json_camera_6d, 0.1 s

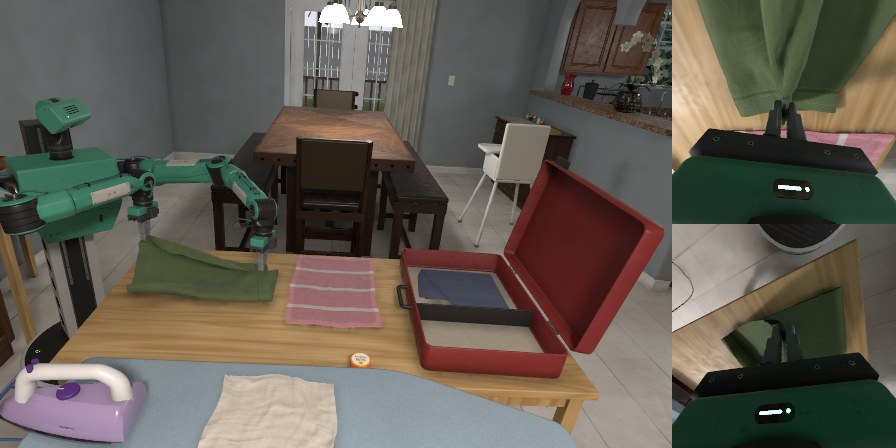R -687 44 1549, -8 94 33, 23 -30 93, 8. L -255 147 1486, -8 94 33, 24 -31 92, 9. Base. Camera 1633, 6 -91 -41
{"right": {"position": [-0.687, 0.044, 1.549], "rotation": [-0.970, -0.152, 0.190, 0.229, -0.300, 0.926], "gripper": 0.008}, "left": {"position": [-0.255, 0.147, 1.486], "rotation": [-0.969, -0.152, 0.196, 0.235, -0.308, 0.922], "gripper": 0.009}, "base": [0.000, 0.000, 0.000]}

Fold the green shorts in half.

{"right": {"position": [-0.686, 0.046, 1.552], "rotation": [-0.972, -0.148, 0.183, 0.220, -0.290, 0.932], "gripper": 0.004}, "left": {"position": [-0.254, 0.148, 1.488], "rotation": [-0.971, -0.148, 0.189, 0.226, -0.298, 0.928], "gripper": 0.005}, "base": [0.000, 0.000, 0.000]}
